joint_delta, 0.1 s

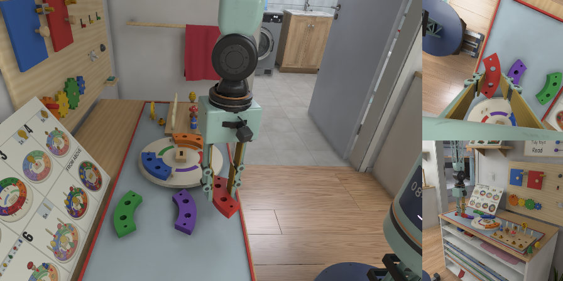R joints 9 47 131 0 1 68, 592 -93 88, 1 0 -100, 98 21 1, 44. Torso joints 160. Base. Camera 670 435 557, -7 -85 -52, -100 5 6

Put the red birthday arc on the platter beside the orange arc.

R523497493527513286491 B500500500
